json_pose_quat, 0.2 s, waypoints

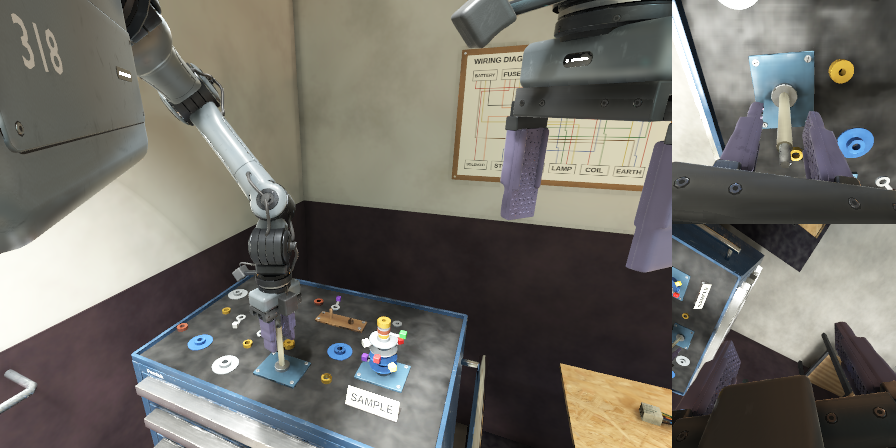R 387 -65 455, 0 0 -100, 0 -100 0, 94. L 215 381 81, 0 0 -100, 84 54 0, 40. Base. Camera 149 -244 542, 28 90 -33, 95 -31 -3
{"right": {"position": [0.387, -0.065, 0.455], "rotation": [0.000, -1.000, 0.000, 0.000], "gripper": 0.094}, "left": {"position": [0.215, 0.381, 0.081], "rotation": [0.000, 0.482, 0.876, 0.001], "gripper": 0.040}, "base": [0.000, 0.000, 0.000]}

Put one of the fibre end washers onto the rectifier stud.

{"right": {"position": [0.387, -0.064, 0.455]}, "left": {"position": [0.218, 0.386, 0.127], "rotation": [-0.003, 0.482, 0.876, 0.002]}}
